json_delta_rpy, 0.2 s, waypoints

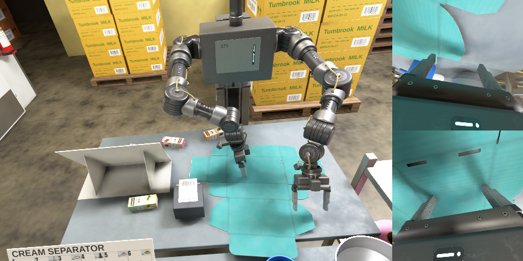R 494 -11 796, 1 21 -98, -100 5 0, 110. L 761 198 842, 53 -4 -85, 2 100 -4, 100. Base. Camera 1298 -145 1685, -77 -7 -63, -1 100 -9

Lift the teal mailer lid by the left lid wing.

{"right": {"position": {"x": -1.3, "y": -0.6, "z": -14.1}, "rotation": {"roll": -0.2, "pitch": 0.1, "yaw": 0.3}}, "left": {"position": {"x": 7.9, "y": -13.0, "z": -16.8}, "rotation": {"roll": 0.0, "pitch": 0.0, "yaw": -1.9}}}
